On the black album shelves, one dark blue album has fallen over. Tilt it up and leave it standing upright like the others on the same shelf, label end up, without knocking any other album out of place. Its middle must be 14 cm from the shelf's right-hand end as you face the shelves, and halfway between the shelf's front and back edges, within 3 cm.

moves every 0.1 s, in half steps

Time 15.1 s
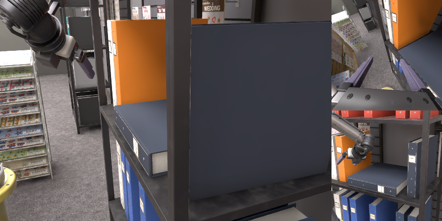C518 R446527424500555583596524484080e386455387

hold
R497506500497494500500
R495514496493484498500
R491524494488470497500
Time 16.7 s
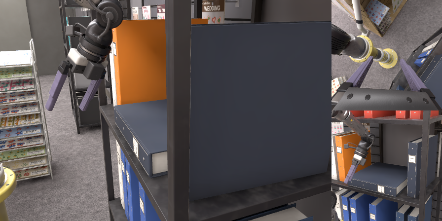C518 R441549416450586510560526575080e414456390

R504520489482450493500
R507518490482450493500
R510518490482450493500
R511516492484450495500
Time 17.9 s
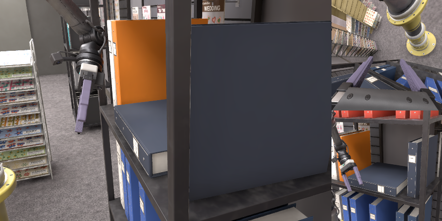C518 R450558411499575434462561570080e418462410

R521506501482450499500
R521506501481450502500
R523506500480450503500
R524506502480452503500
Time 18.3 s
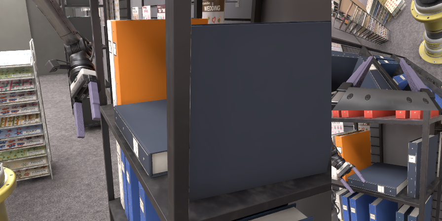C518 R455560411525564428439568540080e415464415

R524506505480452503500
R524504505480450503500
R524506505480450503500
R523506507478452504500
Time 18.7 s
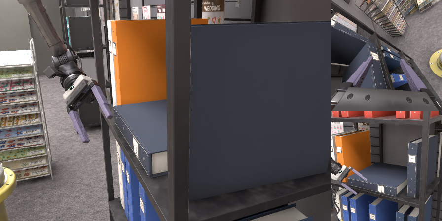C518 R461561412550554432429570504080e413465419

R524504509478452504500
R522502509481458505500
R515502506485468504500
R508502504492482503500
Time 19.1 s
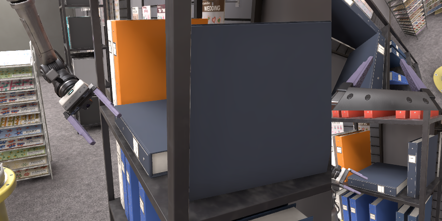C518 R465562414566547442430567474080e411467420

R503502500497494502500
hold
R500500500
hold
R515502503
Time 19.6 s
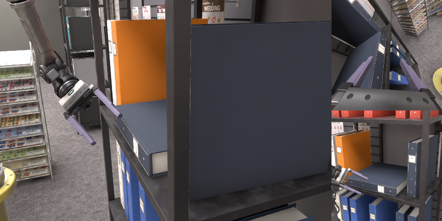C518 R465562414567547443430566473080e411467420

R537506509
R551508514
R554508514
R541510511
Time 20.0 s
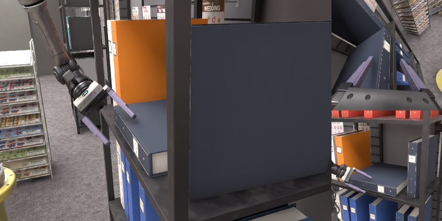C518 R473563416566547442430566473080e417469423

R525510506
R511508504
R504506502
R500506500
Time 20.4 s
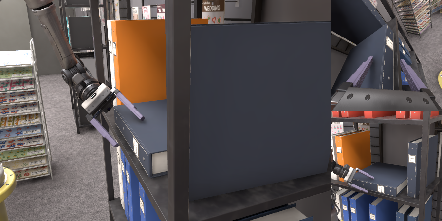C518 R478565418567547442430566473080e419471425

R500508500
hold
R499508498
R496510498
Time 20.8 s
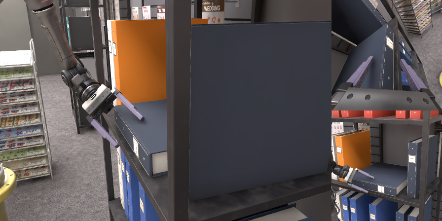C518 R478565418567547442431567473080e420471425

R492510496
R478510491
R465510484
R458510481
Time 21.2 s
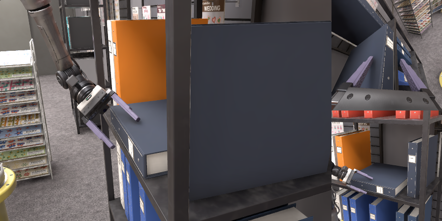C518 R475565416568546443431568473080e417471425

R455510481
R455510481
R455510481
R461510482
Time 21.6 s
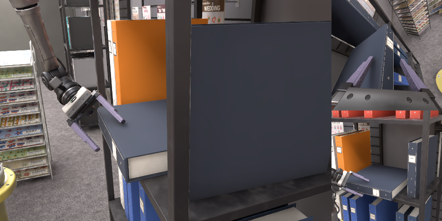C518 R466565413568546443432568473080e412469423

R469510486499500506500
R480510490
hold
hold
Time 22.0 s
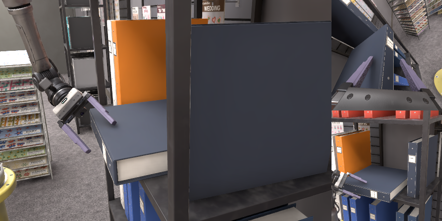C518 R462565411568545443432568473080e410469423

R500500500500500500500
R500496493503500498500
R501492484505498494500
R503492480509496486500
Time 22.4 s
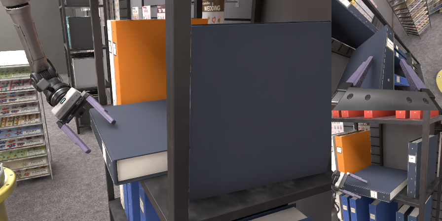C518 R462565410570544444434571474080e409468421

R505494476513496478500
R507498472514494472500
R508502474513494470500
R509506473514496472500
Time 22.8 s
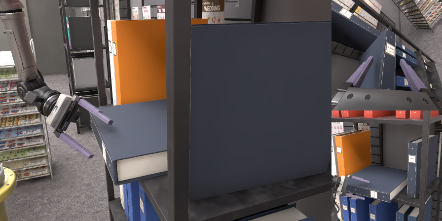C518 R463564404580534451451585479080e408471421

R512508473514496472500
R516508475515496471500
R520506477515494471500
R525506476514494472500
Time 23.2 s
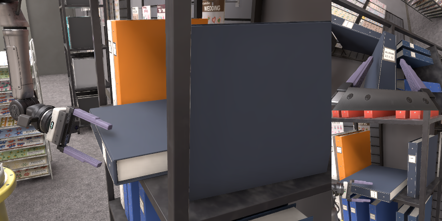C518 R467566399588521457472595487080e411480425

R530506477514496472500
R537504482514496472500
R539502485512494473491
R536500491510496477500
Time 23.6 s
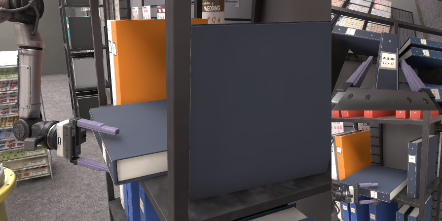C518 R473567395592507462490599496080e421491426

R528498494508498484500
R515500496
R504500499
R500500500500498500500
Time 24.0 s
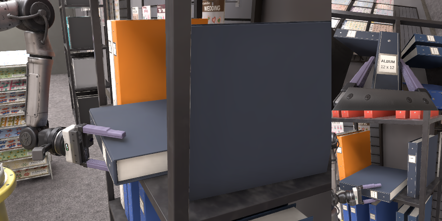C518 R478567394593500463500600500071e426494424

hold
hold
hold
R500500500500500500494
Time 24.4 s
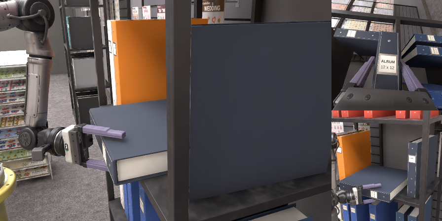C518 R478567393593500464500600500070e426494424

hold
R500500500500500500494
hold
R500498500500500500494
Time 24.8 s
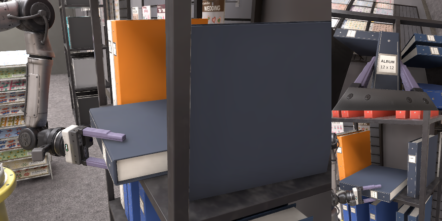C518 R478567393593500464500600500057e426495424

hold
hold
hold
R500492500497500500494
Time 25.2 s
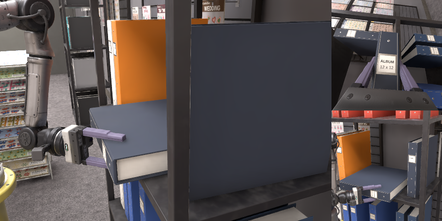C518 R478567393593500464500600500057e426494424

R500482503493500498500
R505466506487502492500
R511446512477500490500
R522434513473500488500
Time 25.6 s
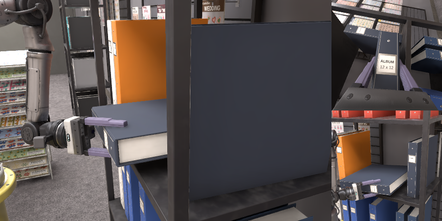C518 R480557395593491465504599487057e425491423

R537434509473500488500
R548438506476502488500
R552440506476502488500
R552442508476500488500
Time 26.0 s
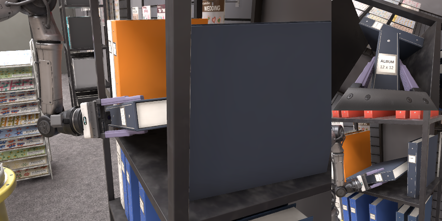C518 R491544397592478467511594468057e431486417

R547442509476500488500
R540448513479500489500
R527458512483500488500
R513472510488500491500
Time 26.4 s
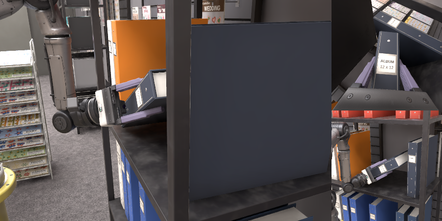C518 R498535399590467471517587454057e435483413

R504486505
hold
hold
R496488508498496497508
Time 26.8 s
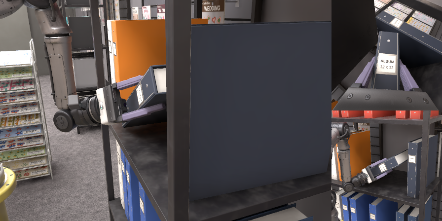C518 R498533400590466472518586452057e435482413

R495476519490492497500
R492466529482486499500
R489462538474482502500
R487462542471482505500
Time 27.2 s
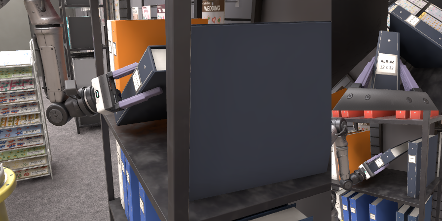C518 R496525407592463488523578442058e432478410

R486466544469482506508
R486468544469480509500
R486472544467480510508e440454455
R484476545467482513500e427456447
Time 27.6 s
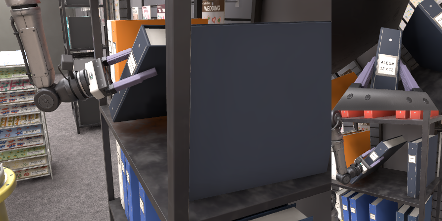C518 R493519416594468508528565430059e422469403

R484478545467482513500e422460444
R484480545467482513508e421464442
R484484545468484514500e418468442
R484488545468484517500e418474442
